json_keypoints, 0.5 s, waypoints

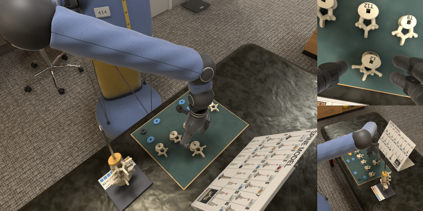R 749 104 768, -1 2 -100, -47 88 2, 68, tips 0 -46 173, 15 45 175, -15 44 175. Base. Camera 1097 -185 1551, -56 23 -79, 41 91 -3
{"arm": {"points": [749.8, 102.0, 888.1, 769.4, 65.4, 767.1, 728.2, 143.5, 769.1], "thumb": [0.0, -46.3, 173.4], "index": [15.2, 44.7, 174.9], "middle": [-15.2, 44.3, 175.2]}, "base": [0.0, 0.0, 0.000]}

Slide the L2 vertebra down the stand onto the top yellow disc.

{"arm": {"points": [751.8, 106.8, 825.0, 771.0, 69.4, 704.3, 731.2, 148.1, 705.8], "thumb": [0.0, -46.3, 173.5], "index": [15.2, 44.2, 174.7], "middle": [-15.2, 44.0, 174.5]}, "base": [0.0, 0.0, 0.001]}
